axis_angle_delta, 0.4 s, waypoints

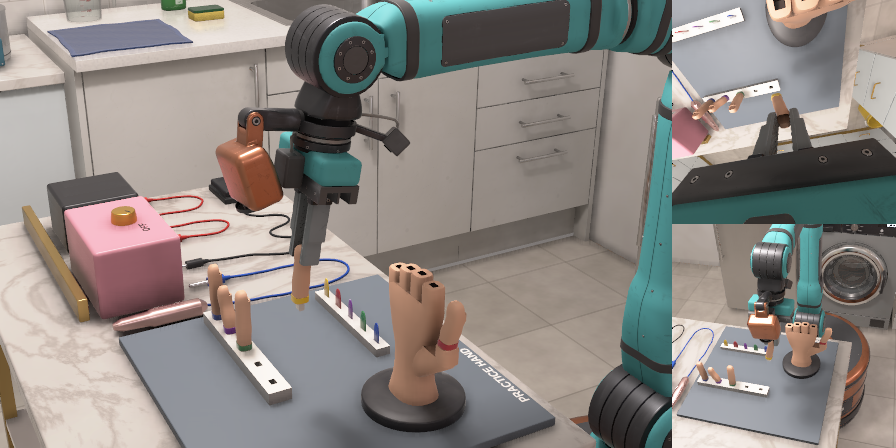R 632 56 212, 18 1 -98, -9 100 0, 17. Camera 965 978 674, -34 -85 -40, -93 38 -1

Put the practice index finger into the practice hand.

position: -8.1 6.5 7.0; rotation: -0.44 -0.70 0.56 0.7; gripper: 0.0
